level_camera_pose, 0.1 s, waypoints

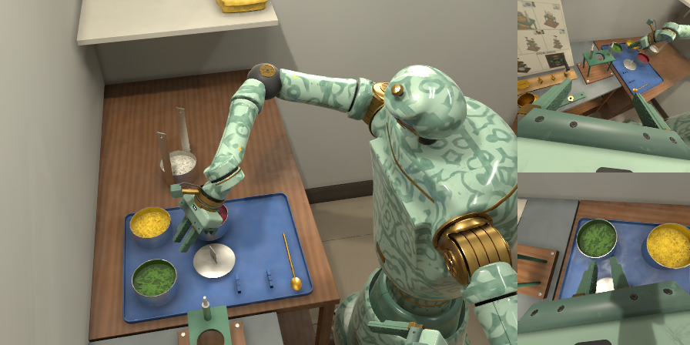R -200 995 772, -52 79 -31, -52 0 86, 24. L 158 807 386, -72 55 42, 45 -8 89, 110. Base. Camera 1112, -1 70 71, 100 2 0
R450749443448579469448500586024 L539702346428555542545492589110 B500500500

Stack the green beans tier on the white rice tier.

R445750422450582472450499586024 L540702347428555542546492589110
